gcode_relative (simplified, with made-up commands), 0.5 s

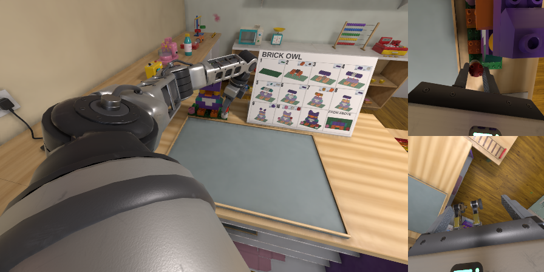R 495 -220 339, 0 0 -100, 0 -100 0, 110. L 472 555 62, -14 23 -96, 85 52 0, 30. Base. Head 60 43. Camera 81 72 455, 36 63 -68, 87 -50 0

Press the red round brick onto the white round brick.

T2 G91 G1 X-1.4 Y-0.3 Z-12.3 A0.0 B0.0 C0.0 S0.0
